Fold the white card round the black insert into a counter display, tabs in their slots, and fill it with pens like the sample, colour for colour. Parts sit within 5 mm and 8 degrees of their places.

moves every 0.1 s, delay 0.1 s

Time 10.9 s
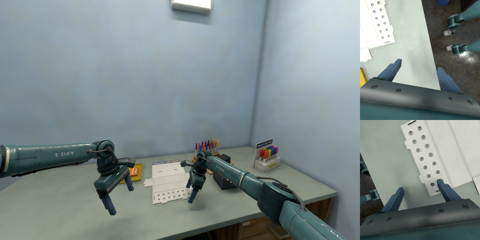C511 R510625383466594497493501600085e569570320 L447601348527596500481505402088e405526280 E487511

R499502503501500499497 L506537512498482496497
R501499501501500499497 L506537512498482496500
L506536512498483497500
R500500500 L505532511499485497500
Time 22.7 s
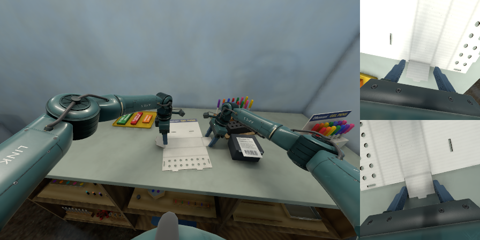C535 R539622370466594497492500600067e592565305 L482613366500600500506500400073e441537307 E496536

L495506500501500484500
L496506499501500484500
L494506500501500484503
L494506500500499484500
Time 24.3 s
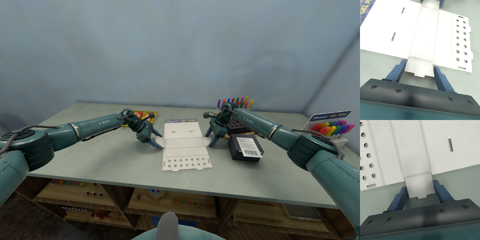C535 R539622370466594497492500600067e592565305 L475619365563578505508500400067e410555298 E496536

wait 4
L501501500
hold
hold
R498501499501500493500
R497498499501500487500
R495495499501500484500
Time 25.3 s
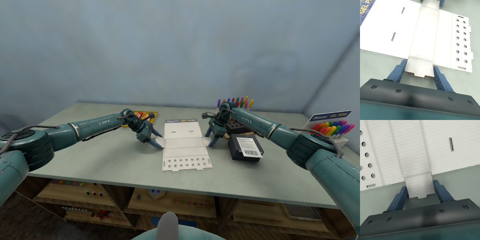C535 R539621370473596498492500600067e592565305 L475618365563578505507500400067e410555297 E496536

R494494499501499483500
R493494499501499483500
R493495499501500484500
R493495500501500484500
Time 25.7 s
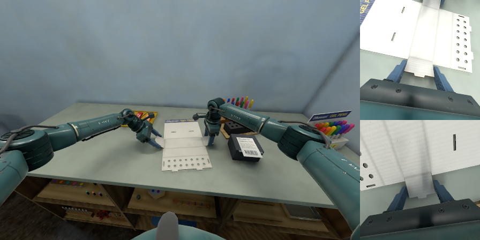C535 R539619370499600500492500600067e585560309 L475618365562578505507500400067e410555297 E496536

R493495500501499485500
R492492499501499489500
R490490499501500494500
R488490499500500500500
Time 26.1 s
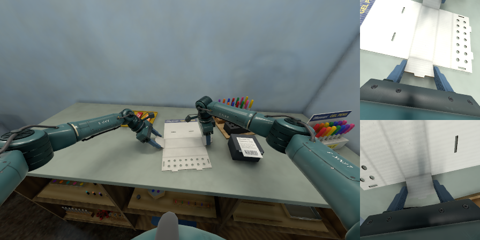C535 R537616370519598502492500600067e577557313 L475618365562578505507500400067e410555297 E496536

R486490499499500506497
R486491499499500511500
R487494499499500513510
R492497500500500510506
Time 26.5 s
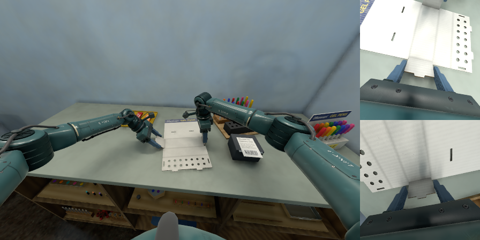C535 R531612369510600501492500600067e576556313 L475618365563578505507500400067e410555297 E496536

R496499500500500504500
hold
hold
hold
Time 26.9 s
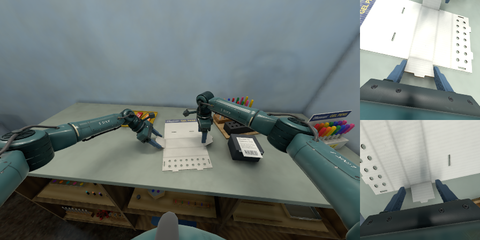C535 R529612369504600501492500600077e578556312 L476619365563578505507500400067e410555297 E496536

hold
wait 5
R501501500
hold
R500501499
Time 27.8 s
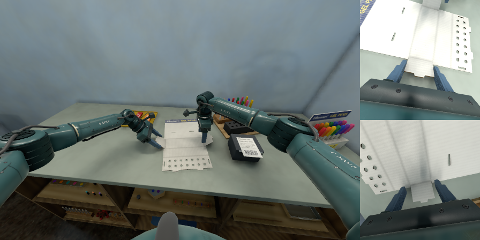C535 R530612369504600501492500600073e578556312 L476619365563577505507500400067e410555297 E496536

hold
hold
R502503501499500507500
R505505501499500513500
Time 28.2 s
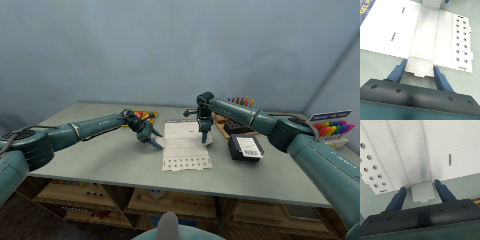C535 R530612369504600501492500600073e578556312 L475619365563578505507500400067e410555297 E496536

R506506501499500516500
R505505500499500516500
R505505500499500516500
R506505501499500516503
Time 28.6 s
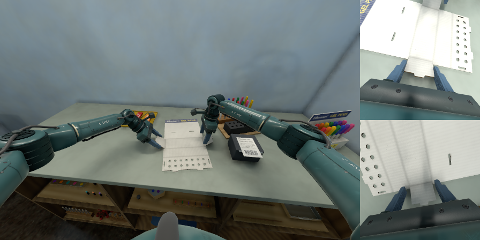C535 R532614369482598498492500600073e586560309 L475619365563578505508500400067e410555297 E496536

R507505501499500516500
R507504501499500515500
R506504501499500515500
R506504500499500516500
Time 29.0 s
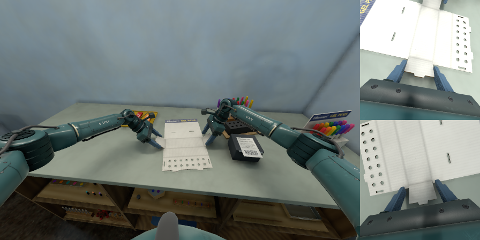C535 R535616369459591497492500600076e592565305 L475619365563578505508500400067e410555297 E496536

R506504500499500516500
R506503500499500514500
R504502501500500509500
hold
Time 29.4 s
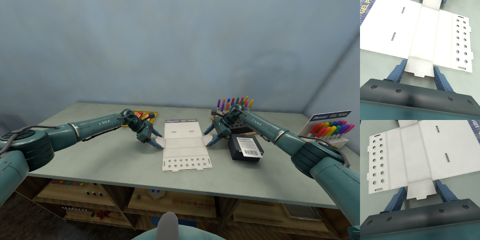C535 R537618369439579495492500600076e595570301 L475619365563578505508500400067e410555297 E496536

hold
R499500500500500500489
hold
hold
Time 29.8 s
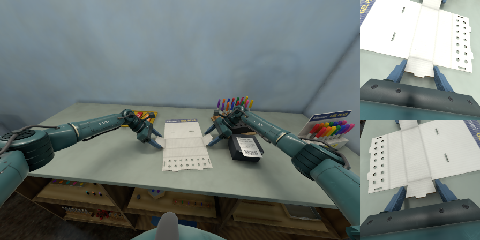C535 R538618370437577495492499600076e595570301 L475619365563578505508500400067e410555297 E496536

hold
hold
hold
R496495494 L496495496
R490490487499501500500 L491490491500501500500
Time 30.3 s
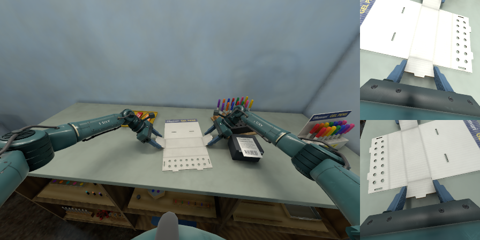C535 R537618369437577495492500600067e595570301 L475619365563578505507500400067e410555297 E496536

R482493477499502500500 L482492484500502500500
R475501469500503500500 L475499477500503500500
R472504466500503500500 L473503475501504500500
R475502469501503500500 L475503478502503500500
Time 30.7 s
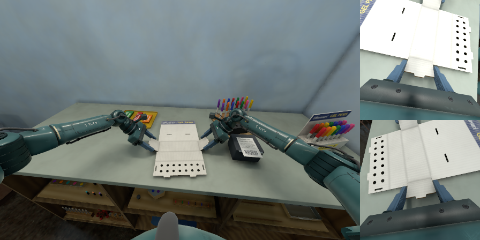C535 R529616359437578498496499600067e602572296 L467617357563578502503500400067e401553292 E496536

R483500482507502500497 L483500489507502500500e479494483
R491497496513500500500 L492498500514501500500
R497495505517499500500 L497496507517500500500
R499496508518499500500 L499495509518500500497
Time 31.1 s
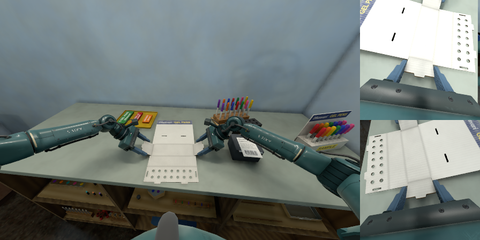C535 R523615353437577511500485599067e607573291 L461616353563577511500514401067e392552285 E496536

R500496509518499500500 L500495510518500500500
R500497508518499499500 L500496510519500500500
R500497508518499499500 L500496509519500500500
R500498507518499499500 L500497509518500500500
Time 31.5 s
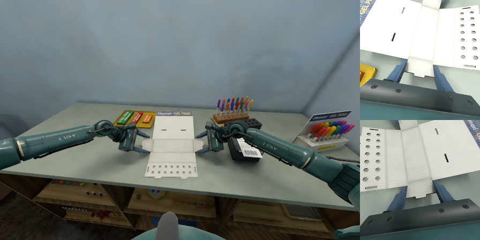C535 R523613357437571532500459591067e610574287 L460614357563571532500541409067e387552281 E496536

R501499507518499499500 L500497509519500500500
R500499507518499499500 L500497508519500499500
R500500507518499499500 L500498508519500500500
R500500507518499499500 L500498508519499500500
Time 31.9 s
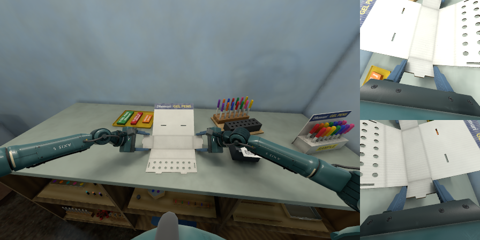C535 R523612360437560550500436577067e613575283 L460613361563560549500564423067e384555277 E496536

R501500507518499499500 L500498508519500500500
R500501506516499498500 L500499507516500500500
R500502501503499498500 L500501502503500500500
R500503497489500499500 L500502497490500500500
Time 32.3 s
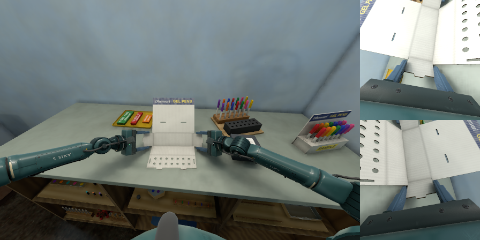C535 R523611363437547562500420560067e613580278 L460612363563547562500580440067e383559274 E496536

R501503494483500499500 L500502494484499500500e502485508
R501503493481500500500 L500502493482499500500e503486508
R500503493481500500500 L500502493482500500500e504492507
R500503493482500500500 L499503493482500499500e505493508
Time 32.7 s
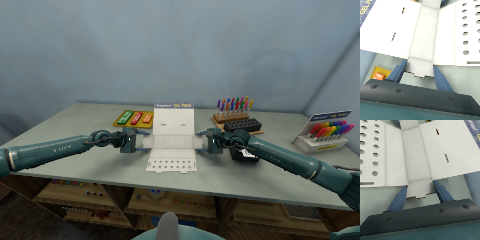C535 R523612360437561548499437578067e613576282 L461613361563561548500562422067e384555276 E496536

R500504492482500500500 L500504492482500500500e505495507
R500503492482500500500 L500503492482499500500e506496508
R500503492482500500500 L500503492482499500500
R500504492482500500500 L500504492482499500500
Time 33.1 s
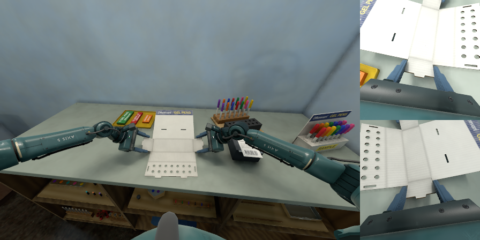C535 R523614356437572530499461592067e611573286 L460614357563572530500538408067e387552280 E496536

R500504492482500500500 L500504491483499500500
R500505491482500501500 L500505491483500500500
R500504491482500501500 L500505491482500500500
R500503491481500500500 L500504490482499500500
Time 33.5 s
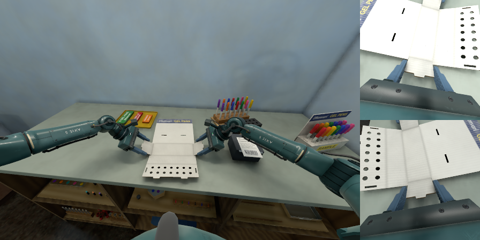C535 R523616352437577509499488599067e608573290 L461616353563577509500512401067e391552284 E496536

R500500490482500500500 L500501489482499500500
R499497489482501500500 L500497489483500500500
R500495489482501500500 L500495488482500500500
R500495489481501500500 L500495488482500500500
